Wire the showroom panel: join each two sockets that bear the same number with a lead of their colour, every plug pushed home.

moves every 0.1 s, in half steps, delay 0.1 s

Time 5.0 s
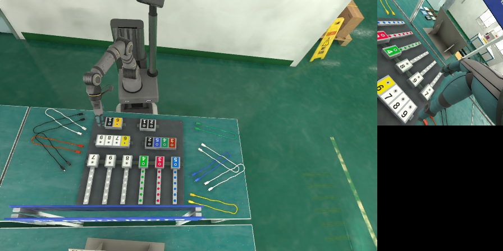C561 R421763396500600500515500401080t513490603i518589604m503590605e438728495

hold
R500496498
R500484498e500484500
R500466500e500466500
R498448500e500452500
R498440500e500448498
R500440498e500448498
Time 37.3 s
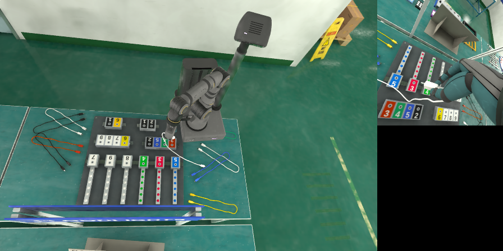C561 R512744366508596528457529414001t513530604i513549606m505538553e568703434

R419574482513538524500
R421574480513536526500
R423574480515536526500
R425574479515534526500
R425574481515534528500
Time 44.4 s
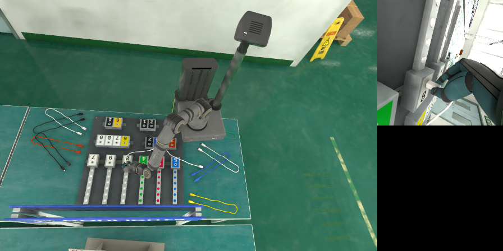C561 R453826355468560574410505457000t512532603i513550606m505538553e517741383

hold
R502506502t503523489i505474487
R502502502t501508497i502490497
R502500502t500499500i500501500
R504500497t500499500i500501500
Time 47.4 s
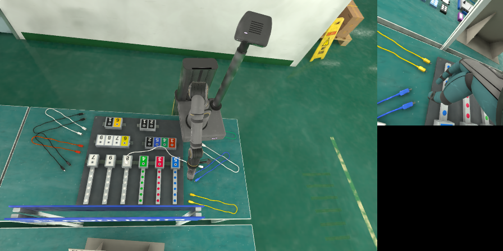C561 R555805334527595518466527410011t513522605i513556605m506536562e542706412

R630500486477482462500
R630502486477482462500
R629502484477482462500
R629510484477482462500
R625520485477482462500
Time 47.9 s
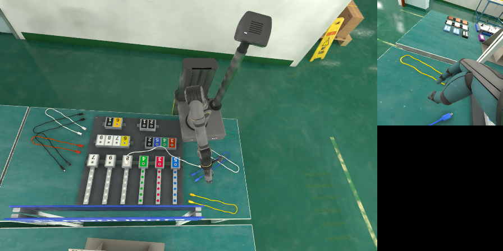C561 R584805331551586507485517402011t513522605i513556605m506536562e537709406

R610540488477482462500
R586560490477484464500e470584396
R552578494483488473500e472592404
R526586497491494483500
R508578501
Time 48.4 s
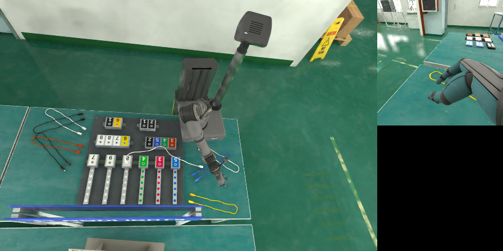C561 R607814328571570502501502400011t513522605i513556605m506536562e533723386

R500562500
R498536500
hold
R500504500
hold
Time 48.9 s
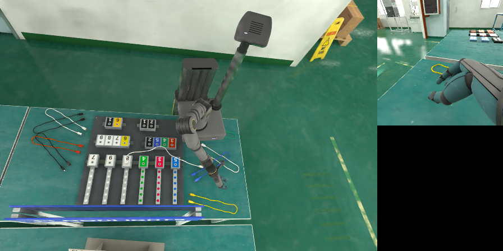C561 R608826328573568502502500400011t513522605i513556605m506536562e531733377

hold
B499499500
B495494500
B488485500
B479473500
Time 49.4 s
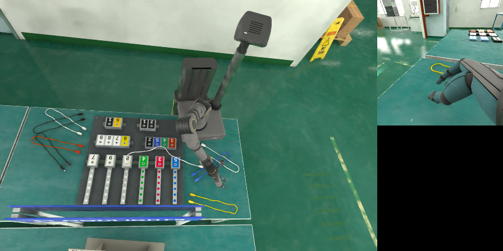C561 R608826329573568502502500400011t513522605i513556605m506536562e531733378

B471464499
B465457499
B462454500
B462453500
B464455499
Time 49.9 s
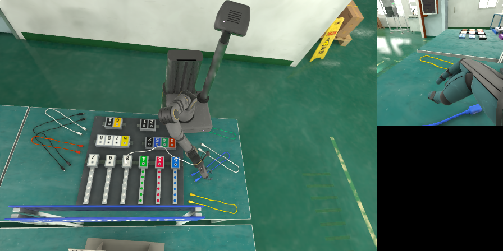C561 R583826343573568501502500400011t513522605i513556605m506536562e509733390

B469460499
B475468500
B482478500
B491489500
hold
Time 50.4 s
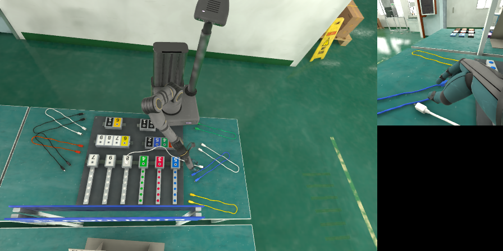C561 R563826354573568501501500400011t513522605i513556605m506536562e487733403

hold
hold
hold
R505508507500502500500
R515520515500504500500
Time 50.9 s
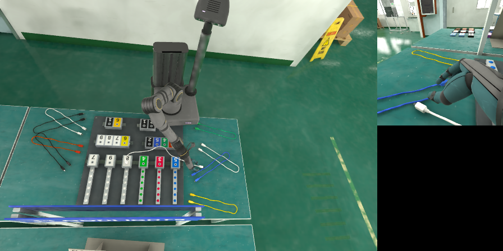C561 R563826354573568501501500400011t513522605i513556605m506536562e487733403

R525538526500508500500
R528552531500510500500
R523558526500510500500
R516556519500508500500
R508544509
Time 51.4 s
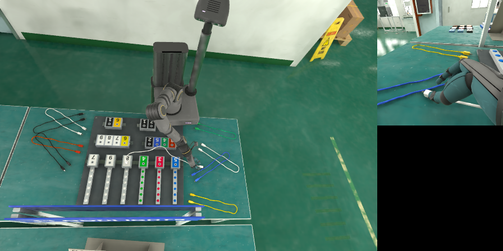C561 R568836359573568497496500400011t513522605i513556605m506536562e492738397

R503532506
R500518502
hold
hold
hold
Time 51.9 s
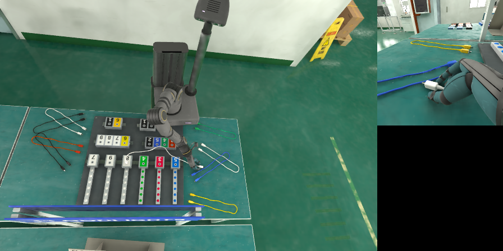C561 R569841360573568496494500400011t513522605i513556605m506536562e494745394

R502500498499504506500t499506500i500495500
R501498496500508510500
Rt499506500i500495500
Rt499506500i501494500
Rt499506500i501494500
Rt499504499i500496499
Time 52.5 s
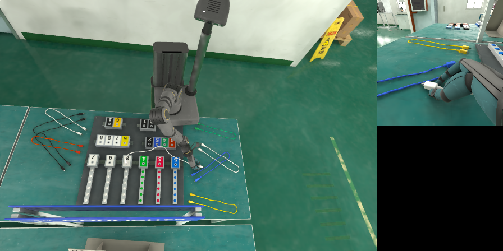C561 R569841360570571493491500400003t514528605i513551606m506536562e497742394

Rt500511496i501490496m500500498
R500498500t501517493i503484493m500500497
R500484500t500513495i502488495
R500466500t500508497i501493497m500500497
R500440500m500500497
